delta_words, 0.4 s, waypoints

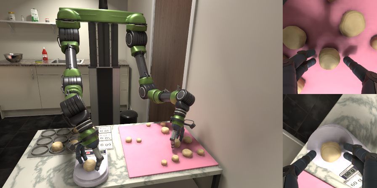R -186 491 580, 0 100 0, -85 -1 53, 61, tips 0 -40 146, 12 39 146, -12 38 146. L 203 528 803, 0 100 0, -53 0 -85, 62, tips 0 39 145, 12 -40 147, -12 -39 147. Base. Camera 563, 1 32 95, 100 -4 0

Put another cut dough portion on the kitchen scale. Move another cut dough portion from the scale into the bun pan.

R down 4 near 1 tipaway 0 close 17t500511500i500491500m500492500 L down 5 tipaway 0 close 23t500488500i500512500m500512500 B500500500
